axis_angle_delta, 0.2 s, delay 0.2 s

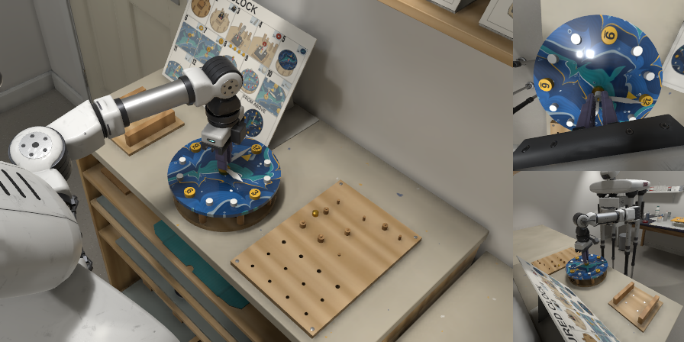R 768 158 87, 0 0 -100, 98 20 0, 12. Base. Camera 23 -420 1020, 58 39 -72, 57 -82 2

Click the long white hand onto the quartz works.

rotation: -0.01 1.00 -0.07 0.1; gripper: 2.4
base: 0.0 0.0 0.0
